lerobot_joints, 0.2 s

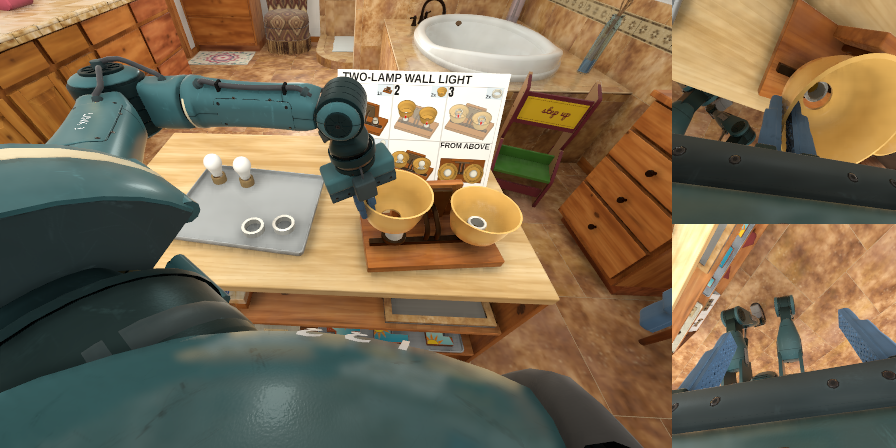R joints 109 52 -85 125 -69 99 -105, 340 -181 283, 0 0 -100, 0 -100 0, 110. L joints 82 65 -84 126 80 -77 115, 408 217 151, 21 -15 -97, 77 -58 26, 7. Torso joints 352. Base. Head 38 49. Camera 92 47 516, 52 40 -75, 61 -79 0
{"right_j1.pos": 109.2, "right_j2.pos": 51.9, "right_j3.pos": -85.4, "right_j4.pos": 124.6, "right_j5.pos": -68.8, "right_j6.pos": 99.2, "right_j7.pos": -105.1, "right_grip.pos": 100, "left_j1.pos": 82.3, "left_j2.pos": 64.5, "left_j3.pos": -84.3, "left_j4.pos": 125.5, "left_j5.pos": 80.0, "left_j6.pos": -77.4, "left_j7.pos": 114.7, "left_grip.pos": 6, "t1.pos": 351.5, "forward.pos": 0.0, "left.pos": 0.0, "turn_left.pos": 0.0, "pan.pos": 37.6, "tilt.pos": 48.9}

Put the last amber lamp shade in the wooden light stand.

{"right_j1.pos": 109.2, "right_j2.pos": 51.9, "right_j3.pos": -85.3, "right_j4.pos": 124.6, "right_j5.pos": -68.8, "right_j6.pos": 99.2, "right_j7.pos": -105.1, "right_grip.pos": 100, "left_j1.pos": 81.0, "left_j2.pos": 63.1, "left_j3.pos": -84.9, "left_j4.pos": 124.9, "left_j5.pos": 77.9, "left_j6.pos": -76.1, "left_j7.pos": 114.8, "left_grip.pos": 0, "t1.pos": 351.6, "forward.pos": -0.1, "left.pos": 0.1, "turn_left.pos": 0.0, "pan.pos": 37.6, "tilt.pos": 48.9}
